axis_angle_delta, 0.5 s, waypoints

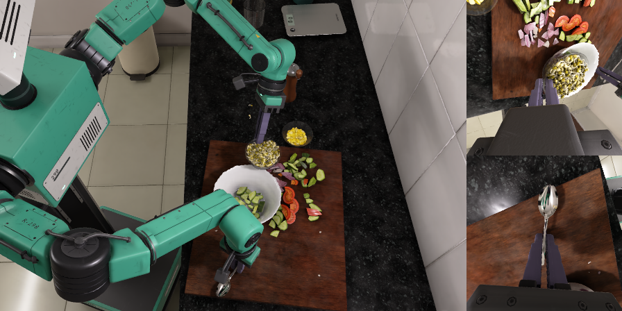R 528 -66 48, -2 -4 -100, -97 25 1, 6. L 480 239 147, -1 -47 -88, 52 -76 40, 4. Camera 612 -341 1021, -17 50 -85, 94 33 0

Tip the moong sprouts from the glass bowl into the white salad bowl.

right position: -0.6 -0.4 0.0; rotation: -0.02 0.00 1.00 18.4; gripper: 0.3
left position: 4.1 -5.7 -0.2; rotation: -0.01 -0.04 -1.00 17.5; gripper: 0.1
